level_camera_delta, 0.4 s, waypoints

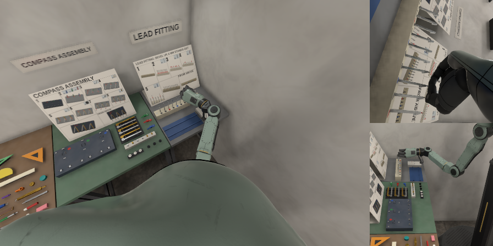R 20 613 672, -8 24 97, -95 -30 -1, 0, tips 22 49 129, 26 62 130, 8 53 80, -14 51 71. Base. Head 14 56. Camera 1531, 0 83 56, 100 0 0

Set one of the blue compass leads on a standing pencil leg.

R501501499508500502501t500503498i500498499m500500501r500500500 B500500500 E499500
